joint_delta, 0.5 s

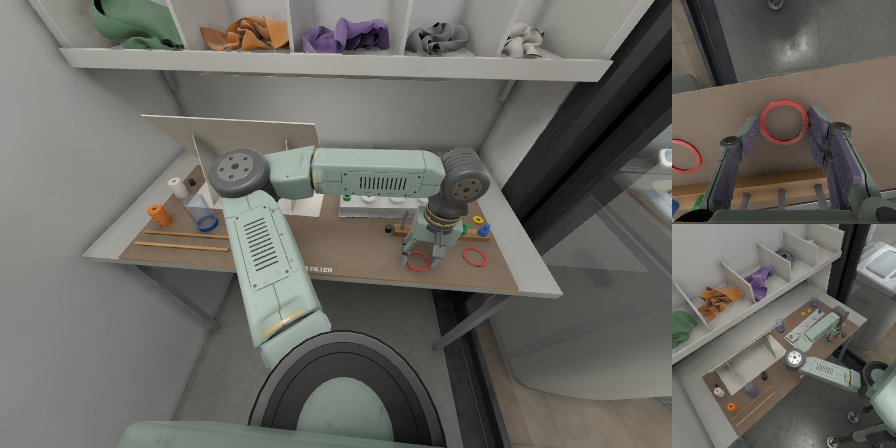R joints -37 98 80 128 77 93 98, 552 -174 833, 0 0 -100, 18 98 0, 56. Torso joints 578. Base. Head 5 49. Camera 234 6 1304, 66 5 -75, 8 -100 0

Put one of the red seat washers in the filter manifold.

R550548424347435578649494 B500500500
